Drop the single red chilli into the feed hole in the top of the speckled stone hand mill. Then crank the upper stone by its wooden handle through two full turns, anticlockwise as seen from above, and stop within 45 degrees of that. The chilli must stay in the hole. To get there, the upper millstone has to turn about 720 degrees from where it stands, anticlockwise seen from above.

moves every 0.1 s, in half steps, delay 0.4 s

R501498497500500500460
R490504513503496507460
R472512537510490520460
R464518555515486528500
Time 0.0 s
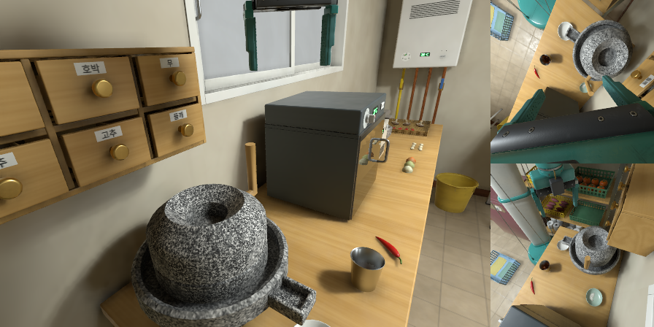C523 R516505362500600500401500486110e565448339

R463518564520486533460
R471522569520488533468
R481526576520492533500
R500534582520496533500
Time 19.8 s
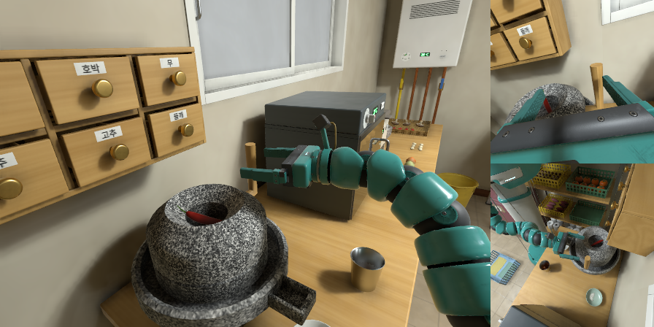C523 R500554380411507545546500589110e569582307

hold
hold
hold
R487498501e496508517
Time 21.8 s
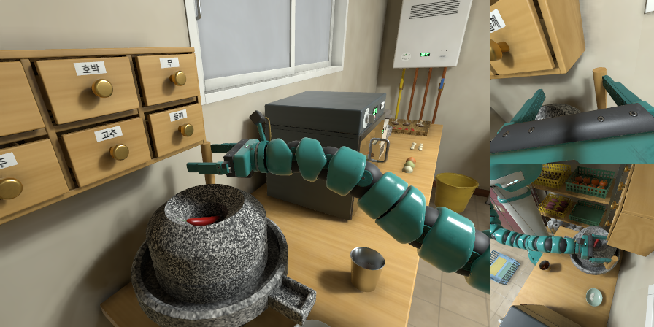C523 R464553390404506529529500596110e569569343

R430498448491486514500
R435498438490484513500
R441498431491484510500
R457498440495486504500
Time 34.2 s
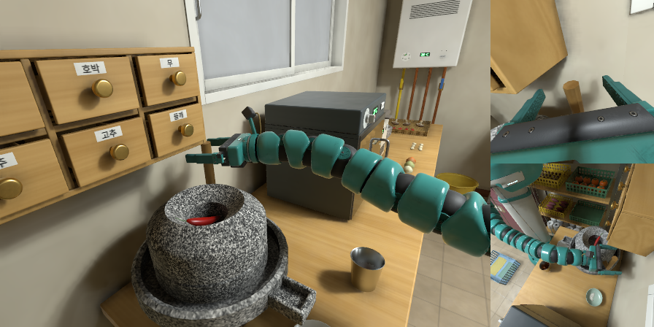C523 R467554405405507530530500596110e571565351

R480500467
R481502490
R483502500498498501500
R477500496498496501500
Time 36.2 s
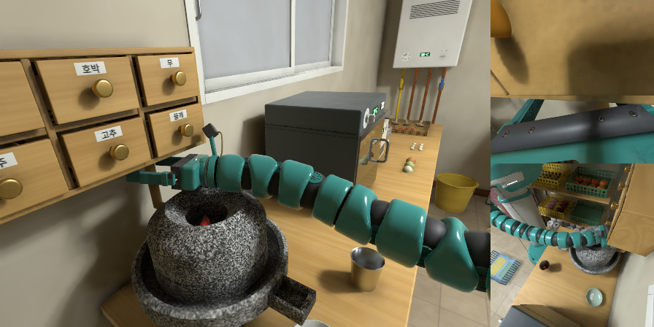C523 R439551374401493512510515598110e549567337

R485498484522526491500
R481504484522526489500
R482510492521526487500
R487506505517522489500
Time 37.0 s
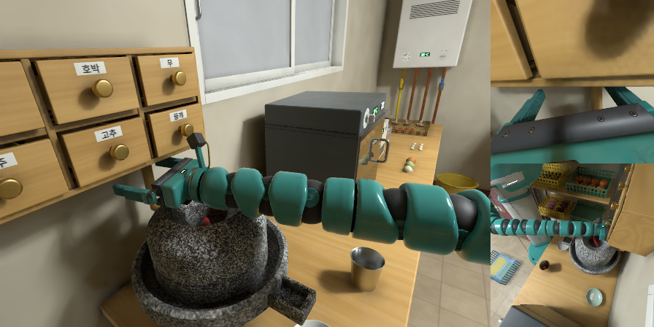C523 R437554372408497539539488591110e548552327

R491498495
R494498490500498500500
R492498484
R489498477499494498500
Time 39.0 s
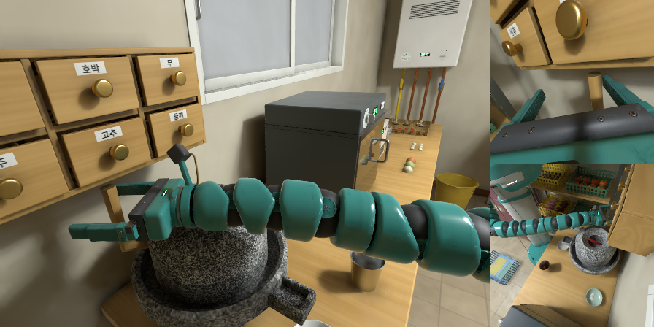C523 R435553338400500506506500600110e553560323

R492500523e482526516
R481500540500500500500e470526512
R472502543501506502460e460522503
R465500535500510504460e452518493
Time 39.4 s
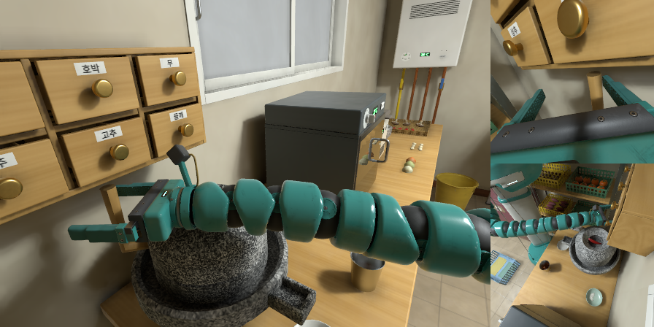C523 R434553338400500505505500600110e552561323

R463500532500512506460e453514484
R474498521
hold
R499496503500502500460
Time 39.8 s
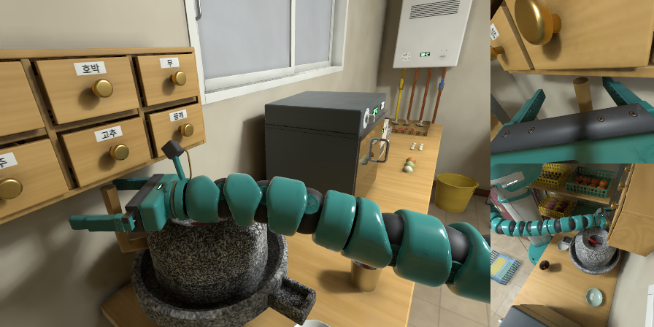C523 R430553346400500506506500600110e547564325

R502498499500502500460
R501498497500502500472
hold
hold
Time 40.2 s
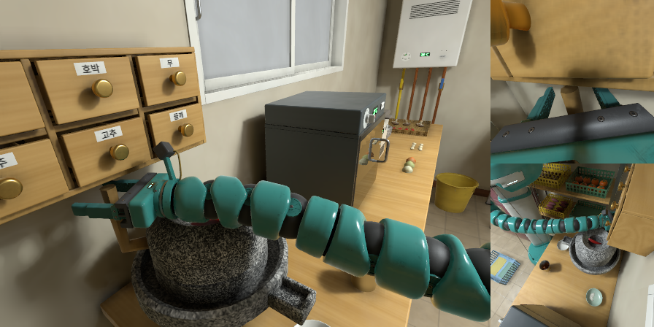C523 R425553350401498511511500599051e540566323

hold
R501498497500500500497
hold
hold
hold
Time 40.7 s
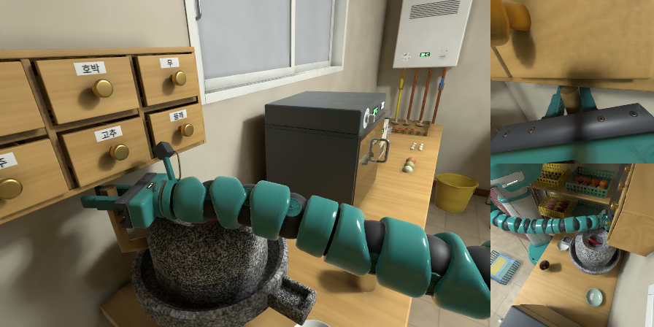C523 R425553350401498511511500599026e540565323

hold
R509498475501492502500
R521498449501484504500
R541498419500476506500
R559496404501470508500
R574496404500468506506e538578472
R580496415499470503500
R588498429500472500500
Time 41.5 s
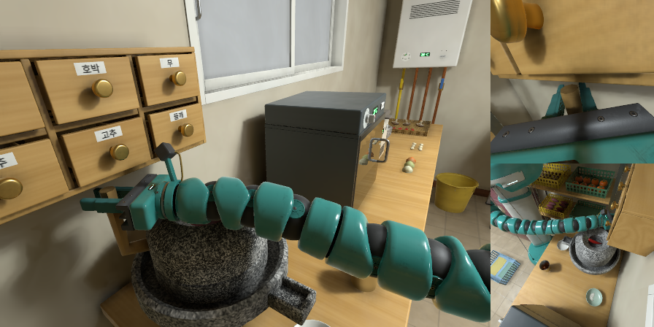C523 R427553346400497507507500600026e542568323

R593498442500472500500
R599498457501474497500
R602498470502478495500
R605498489502490495500
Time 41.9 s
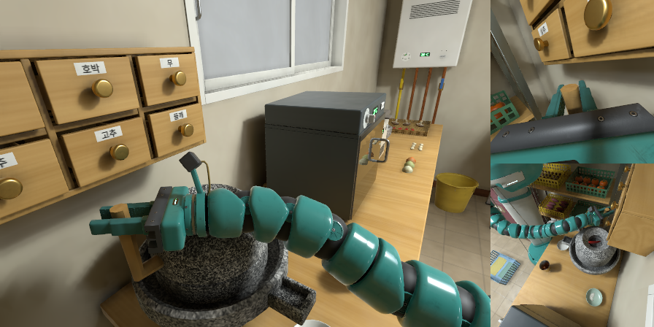C523 R441553328401494486486500599026e551582317

R608498507500502496500
R608498524500512496500
R606498540502516495500e543522500
R601498555501520497500e545522517
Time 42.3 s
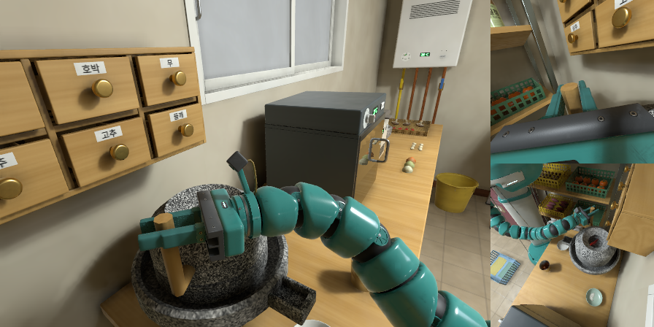C523 R465554320405497469469500595026e561591313

R595496566500522500500
R587496580500524500500
R582496588500524500500
R574496600500528500500
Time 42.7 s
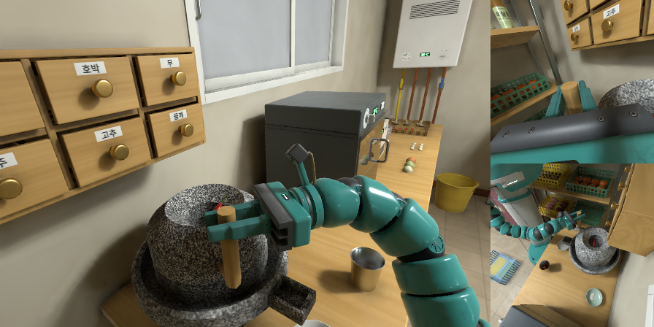C523 R487554326403500475475500597026e569596312

R562496607501528502500e542504546
R546496611501524502500e541502555
R531496612500522500500e537496561
R515496614500524500500
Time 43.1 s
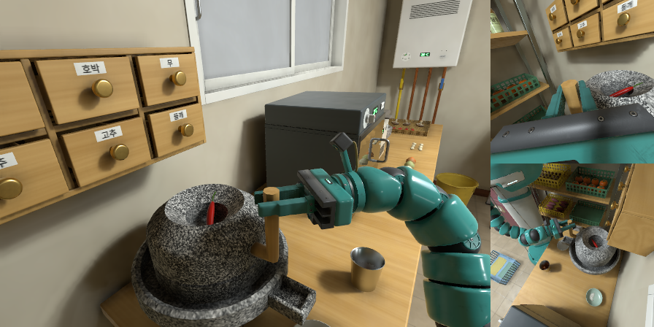C523 R503554342400501491491500600026e578598317

R497496613500522500500
R482498612502520499500
R471498606500518500500
R456498597500518500500
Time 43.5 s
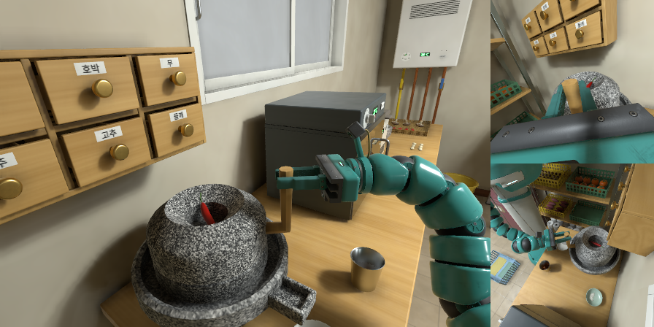C523 R510554363400500505505500600026e585597329

R449498589502518499500
R451500571502516499500
R462500550
R477500528502508499500
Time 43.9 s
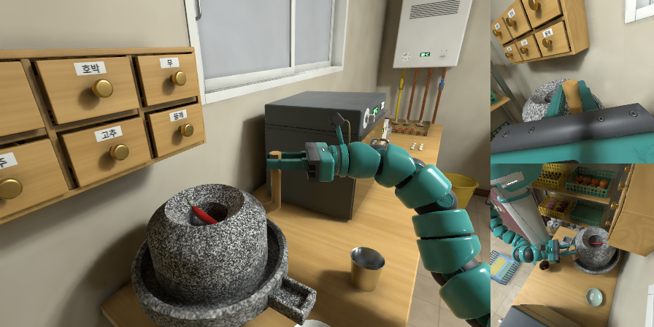C523 R504553385401500516516500599026e586591340

R488500520501506497500
hold
hold
hold
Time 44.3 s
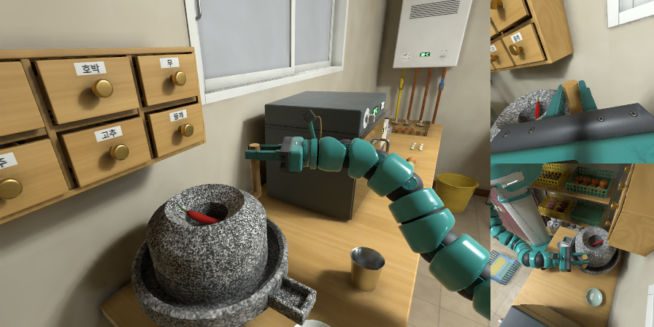C523 R495553396403499523523500597026e584586346

R499500498500500500500
hold
hold
hold
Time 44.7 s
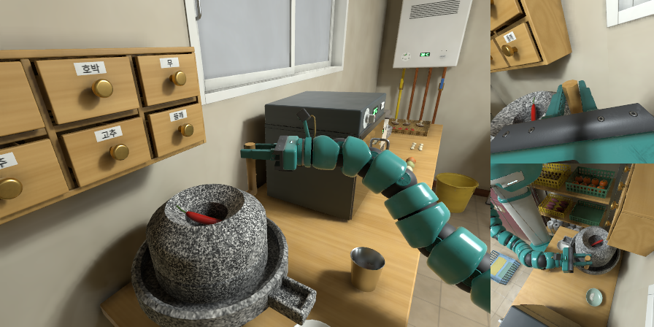C523 R493553398403501524524500597026e583585347

R499498496
hold
hold
hold
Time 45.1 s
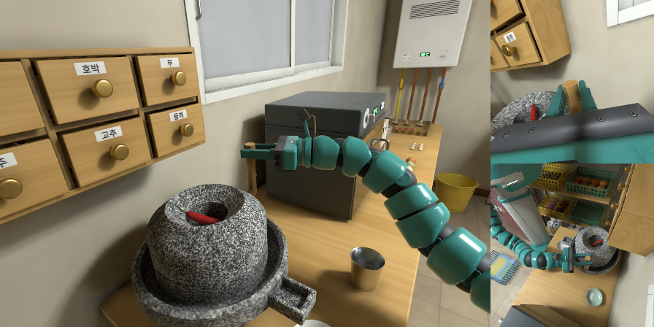C523 R493553398403500524524500597026e583585346

R499498496500500500540
R499498496500500500540
R499498496500500500540
R499498496500500500540
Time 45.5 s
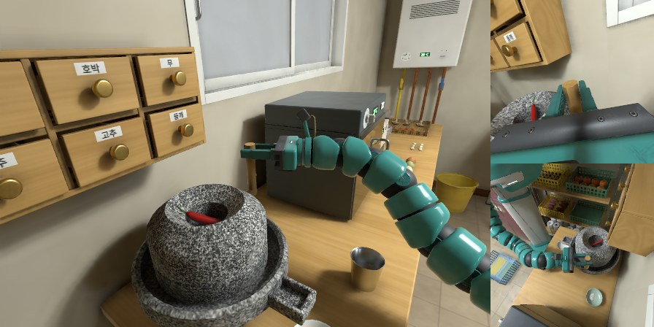C523 R493553398403501524524500597026e583585346

R500500500500500500521
hold
R501498497
hold
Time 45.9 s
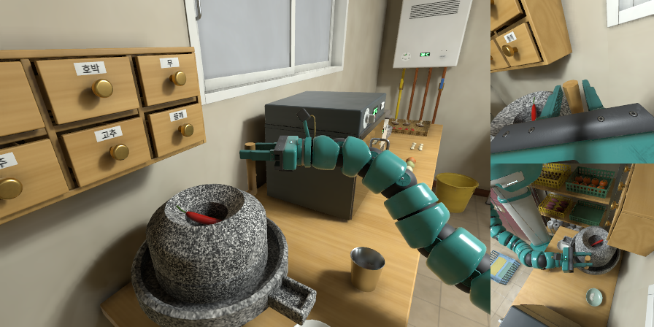C523 R493553398403501524524500597060e583585346

R509498496500502500500
R543500494500504500500
R577498487
R589484474
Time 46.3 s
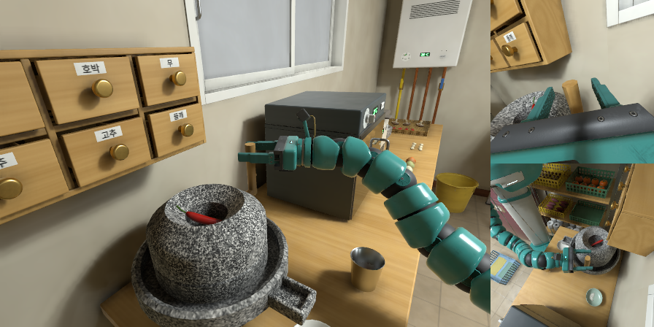C523 R493553398403500524524500597070e583585346

R580466462
R563446452
R546438454
R524458467
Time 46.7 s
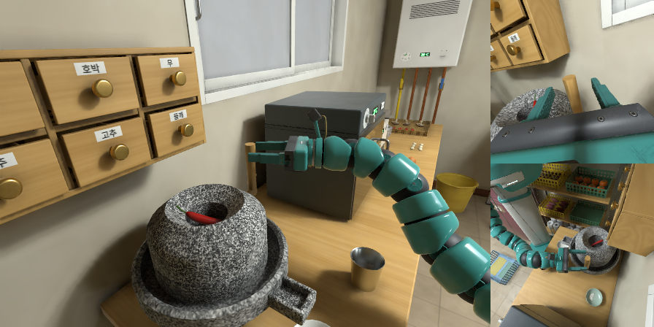C523 R504553396403500526526500597070e587590342

R507484486
hold
hold
hold
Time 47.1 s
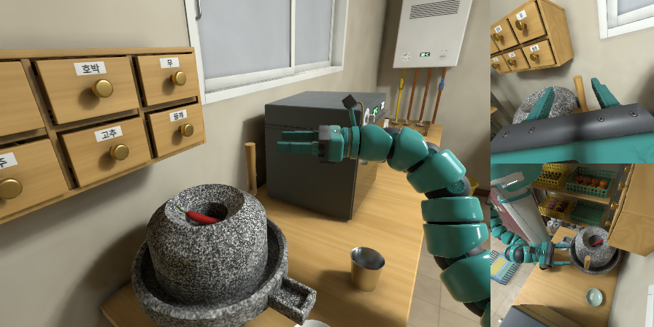C523 R517543388403500526526500597070e589587339

hold
R499498496
R497498497
hold
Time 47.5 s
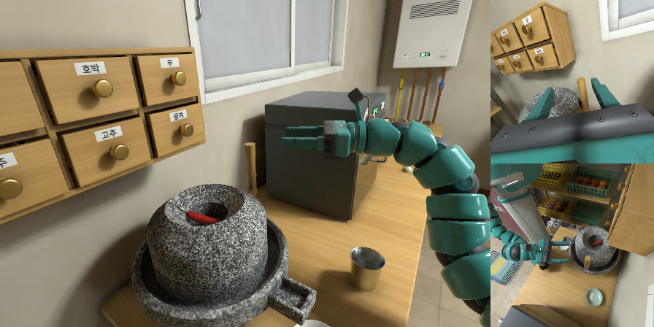C523 R517542387403500525525500597070e589586339

R497498497
R499498496
hold
hold
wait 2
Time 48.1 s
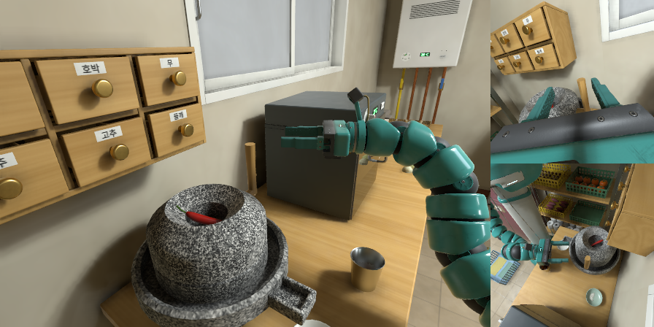C523 R517542387403500525525500597070e589586339

hold
hold
hold
hold
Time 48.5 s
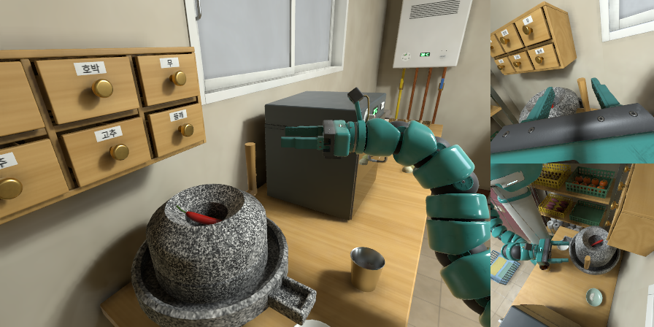C523 R517542387403500525525500597070e589586339

hold
hold
hold
hold
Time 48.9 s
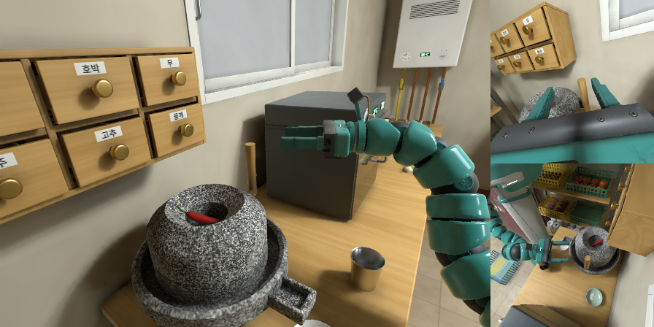C523 R517542387403500525525500597070e589586339

done
